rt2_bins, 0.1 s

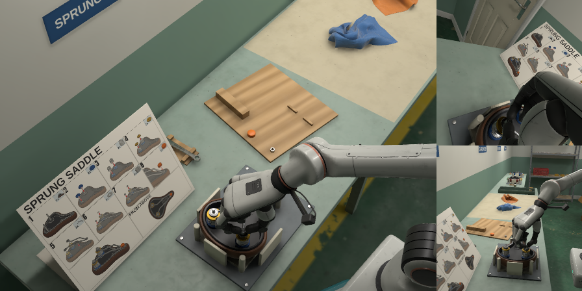R 428 237 118, 2 3 -100, 71 70 3, 0, tips 24 52 154, 26 81 156, 9 63 106, -13 58 95, -30 57 85. Base. Camera 9 748 1256, 44 -45 -77, -72 -70 -1

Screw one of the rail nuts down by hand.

0 128 128 128 128 128 128 249 128 125 128 128 131 128 128 128 128 128 128 128 128 128 128 128 128 128
